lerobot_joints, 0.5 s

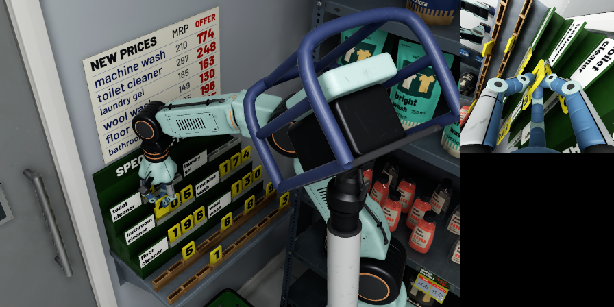R joints -19 20 82 -3 68 20, 496 168 1072, 1 1 -100, 100 -1 1, 2, tips 0 -12 146, 5 5 145, -7 5 145. Torso joints 257. Base. Camera -254 697 1954, 54 -56 -63, -73 -69 0
{"j1.pos": -18.9, "j2.pos": 20.3, "j3.pos": 82.2, "j4.pos": -2.8, "j5.pos": 68.4, "j6.pos": 20.4, "grip.pos": 1, "thumb_x.pos": 0.0, "thumb_y.pos": -12.1, "thumb_z.pos": 146.3, "index_x.pos": 5.1, "index_y.pos": 4.6, "index_z.pos": 145.3, "middle_x.pos": -6.7, "middle_y.pos": 4.6, "middle_z.pos": 144.7, "t1.pos": 256.7, "forward.pos": 0.0, "left.pos": 0.0, "turn_left.pos": 0.0}

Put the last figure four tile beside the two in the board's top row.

{"j1.pos": -10.8, "j2.pos": 28.4, "j3.pos": 64.6, "j4.pos": -1.7, "j5.pos": 77.0, "j6.pos": 11.6, "grip.pos": 0, "thumb_x.pos": 0.0, "thumb_y.pos": 2.2, "thumb_z.pos": 138.5, "index_x.pos": -7.4, "index_y.pos": -6.8, "index_z.pos": 135.4, "middle_x.pos": 3.8, "middle_y.pos": -4.9, "middle_z.pos": 137.1, "t1.pos": 256.7, "forward.pos": -0.1, "left.pos": 0.1, "turn_left.pos": 0.0}
